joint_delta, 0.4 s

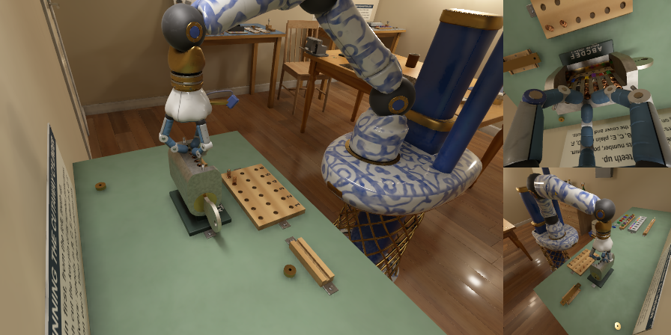R joints 34 43 43 76 -29 73 -35, 596 -79 168, 0 0 -100, 71 71 0, 14, tips 0 -15 132, 13 8 132, -13 7 132. Torso joints 495. Base. Camera 767 443 514, -44 -69 -58, -87 49 7

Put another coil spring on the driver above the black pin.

R502496501500502503499503t500499500i501500500m498501500 B500500500
